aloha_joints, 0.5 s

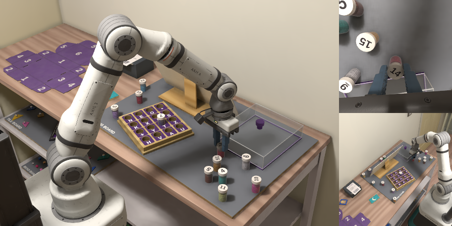R joints 26 24 110 0 46 -16, 498 -212 63, 0 0 -100, 16 99 0, 27. Torso joints 434. Base. Camera -397 -885 996, 57 58 -58, 68 -73 -5
[0.451, 0.412, 1.925, 0.001, 0.810, -0.288, 0.25, 0.434, 0.000, 0.000, 0.000]

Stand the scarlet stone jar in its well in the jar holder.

[0.340, 0.279, 1.985, 0.002, 0.882, -0.177, 0.21, 0.434, 0.000, 0.000, 0.000]
